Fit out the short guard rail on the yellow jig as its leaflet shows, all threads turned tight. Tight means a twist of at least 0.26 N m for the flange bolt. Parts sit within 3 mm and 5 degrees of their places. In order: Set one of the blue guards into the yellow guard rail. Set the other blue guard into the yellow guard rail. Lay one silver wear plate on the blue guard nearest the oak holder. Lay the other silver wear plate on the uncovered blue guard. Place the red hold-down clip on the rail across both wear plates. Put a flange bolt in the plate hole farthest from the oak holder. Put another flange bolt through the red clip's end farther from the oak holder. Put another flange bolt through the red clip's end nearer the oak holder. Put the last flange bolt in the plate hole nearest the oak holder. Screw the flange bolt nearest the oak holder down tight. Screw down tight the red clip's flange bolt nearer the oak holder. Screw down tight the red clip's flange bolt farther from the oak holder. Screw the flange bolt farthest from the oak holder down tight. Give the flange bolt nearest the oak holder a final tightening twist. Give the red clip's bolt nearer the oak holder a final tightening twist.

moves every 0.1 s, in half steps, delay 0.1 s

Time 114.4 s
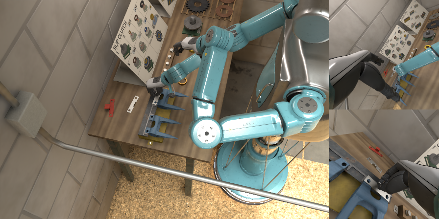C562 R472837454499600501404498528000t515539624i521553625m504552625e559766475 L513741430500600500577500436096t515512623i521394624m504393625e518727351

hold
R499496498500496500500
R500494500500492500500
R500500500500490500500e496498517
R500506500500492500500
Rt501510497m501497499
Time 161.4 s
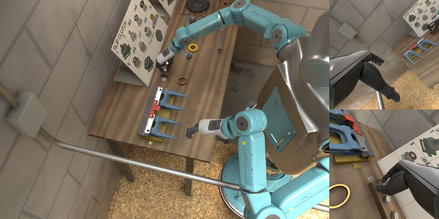C562 R484843494500600500403500474003t515534625i516559626m506544574e572767513 L524754359500600500597500474096t515512623i521394624m504393625e558746293

R500490500t502521492i503480492m500500497
R500474500m500500497
R500452500m500500497
R499432498m500500497
R496424482500498500500
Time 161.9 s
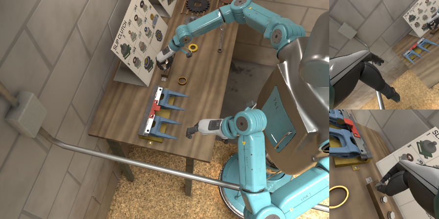C562 R484838494500600500403500474002t515535624i516559626m506544569e573764514 L523754359500600500597500474096t515512623i521394624m504393625e558746293

R491430453500496500500t503520493m500500497
R483450424500494500500
R478476399500492500500m500500497
R474494386500490500500
R473500384500490500500
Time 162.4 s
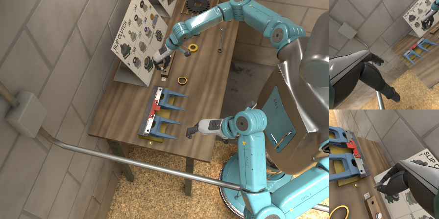C562 R480823479500600500405500470002t515535624i516559626m507544565e569763513 L524754359500600500597500474096t515512623i521394624m504393625e558746293

R475500383498490501500m500501498
R475500383498488501500
R476500385500488500500
R476500385500490500500e446522430
R476500385500490500500
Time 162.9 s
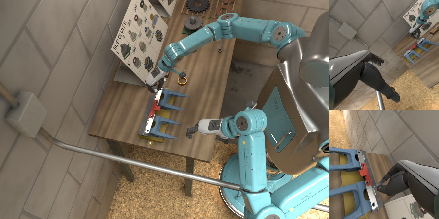C562 R473823448500600500408500460002t515535624i516559626m507545563e556775497 L524754359500600500597500474096t515512623i521394624m504393625e558746293

R473500384500490500500
R476500385500490500500
R477500389499490503500
R480508408499492503500
R486524434500494500500
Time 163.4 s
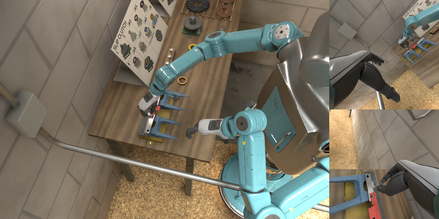C562 R466823417500600500412500452002t515535624i516559626m507545562e542778475 L523754359500600500597500474096t515512623i521394624m504393625e558746293

R491530462
R498528486
R499520498
hold
hold
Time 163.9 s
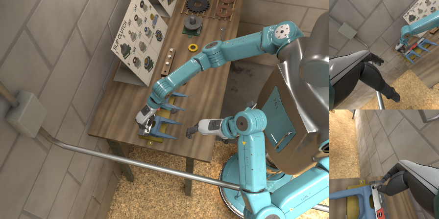C562 R463829407500600500414500450002t515535624i516559626m507545562e540780466 L523754359500600500597500474096t515512623i521394624m504393625e558746293

hold
hold
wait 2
R502504499
R501506497
R501510497
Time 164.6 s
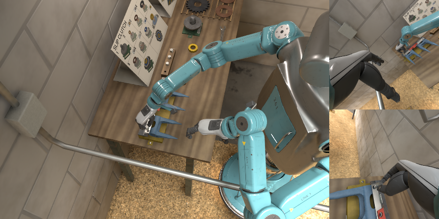C562 R463830407500600500414500450002t515535624i516559626m507545562e540780466 L523754359500600500597500474096t515512623i521394624m504393625e558746293

R500510500
R500510500
R500510500
R500512500
R500510500
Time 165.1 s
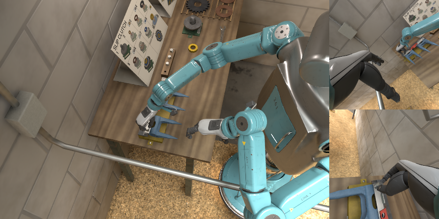C562 R463833407500600500414500450002t515535624i516559626m507545562e541781465 L523754359500600500597500474096t515512623i521394624m504393625e558746293

R501510502
R501510502
R500510500
R500512500
R500496500
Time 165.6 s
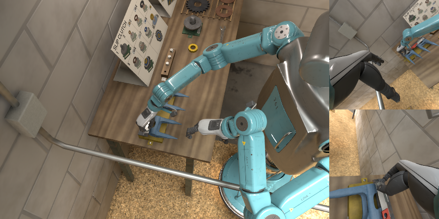C562 R463835407500600500414500450002t515535624i516559626m507545562e541781464 L523754359500600500597500474096t515512623i521394624m504393625e558746293

hold
hold
hold
hold
hold
R502498499500540500500
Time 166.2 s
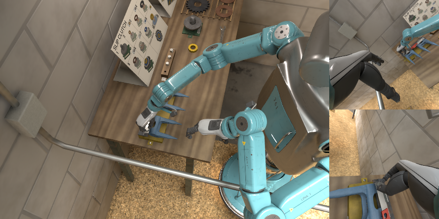C562 R463835407500600500414500450002t516535624i516559626m507545562e541781464 L523754359500600500597500474096t515512623i521394624m504393625e558746293

R502498499500582500500
R502498499500600500500
R500498500500602500500
R500498500500604500500
R500498500501602502500
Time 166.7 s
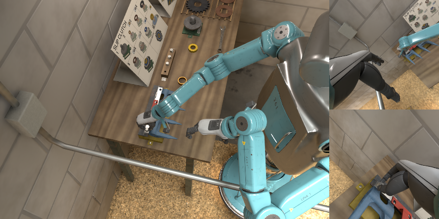C562 R463835407501600499403501523002t515535624i516559626m507545562e542786453 L523754359500600500597500474096t515512623i521394624m504393625e558746293

R500498500503588501500
R500498500502570499500e482452417
R501498497502560499500
R502498499501548502500e481438434
R502498499501524502500
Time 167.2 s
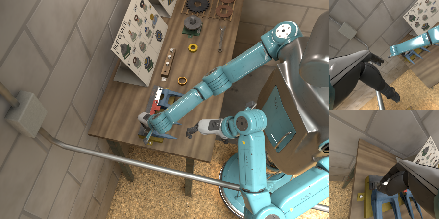C562 R463835407500600500441500581002t515535624i516559626m507545562e539776429 L523754359500600500597500474096t515512623i521394624m504393625e558746293

R500498500500506500500
hold
R500498500
Rt502511496i502489496
Rt500501500i500499500
Rt500499500i500501500
Rt500499500i500501500
Rt500499500i500502500
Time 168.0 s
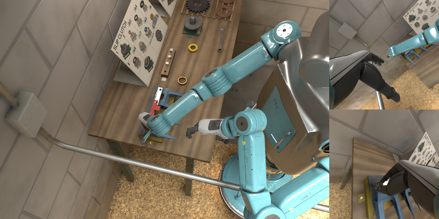C562 R463835407500600500447500585005t515533625i516561626m507545562e537771425 L523754359500600500597500474096t515512623i521394624m504393625e558746293

Rt500498500
Rt500494499i499505499m500500502
Rt500495499m500497505
Rt500497500i500503500m500497506
Ri500501500m500498505
R500492500m500501506
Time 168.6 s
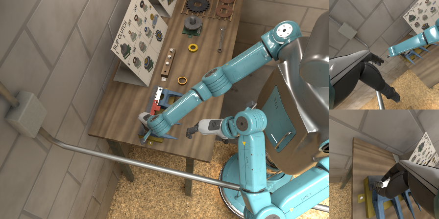C562 R463835407500600500447500585012t515528624i515566626m507542568e537771425 L523754359500600500597500474096t515512623i521394624m504393625e558746292

R501478502
R502470514m499501504e491510542
R508472540500498500500e492524575
R515482568500496500500e499538600
R522492592499494498500m500500501
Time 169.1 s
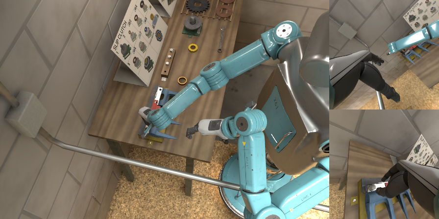C562 R465829413499600500446500584012t515528625i515566625m506543573e536774434 L523754358500600500597500474096t515512623i521394624m504393625e558746292

R524498604499494498500
R523500609500492500500
R523500609500492500500
R525500608500494500500
R523500609502494499500e535498601
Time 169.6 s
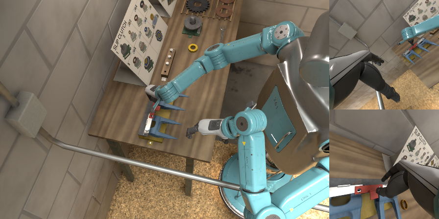C562 R471829441499600500440500580012t515528625i515566625m506543574e543783465 L523754359500600500597500474096t515512623i521394624m504393625e558746292

R523500609501492497500e539488599
R523500609499492498500e543484595
R523500609500494500500e551486587
R523500609500494500500e553482579
R523500609500492500500
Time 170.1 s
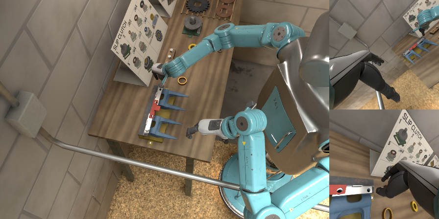C562 R478829471500600500435500576012t515528625i515566625m506543574e554781491 L524754359500600500597500474096t515512623i521394624m504393625e558747292

R524500610500492500500
R523502609500494500500
R522512601500494500500
R518534584
R513550560500496500500
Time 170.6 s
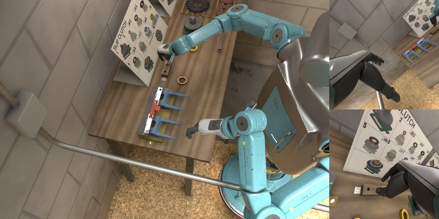C562 R485831499500600500430500572012t515528625i515566625m506543574e569771509 L524754359500600500597500474096t515512623i521394624m504393625e558746292

R507558532
R503552512
R501538502
R500520500
R500508500
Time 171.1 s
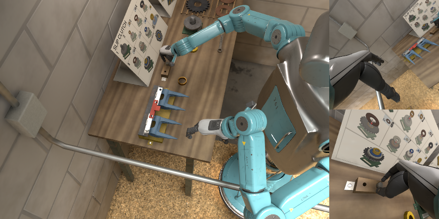C562 R487843505500600500429500571012t515528625i515566625m506543574e572774509 L523754359500600500597500474096t515512623i521394624m504393625e558746293

hold
R500500500
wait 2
Rt500506500i500495500
hold
Rt500506500i500495500
Rt500505500i501495500
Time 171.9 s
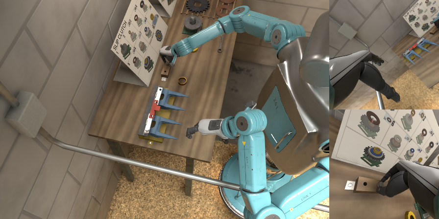C562 R487844505500600500429500571007t515531625i515563625m506543574e572774509 L523754359500600500597500474096t515512623i521394624m504393625e558746293

Rt500500499i501495500
Rt501504499i501496499
Rt501512496i501490496m500500498
Rt502520493i502484493m500500497
R500494500t502521492i503483493m500500497
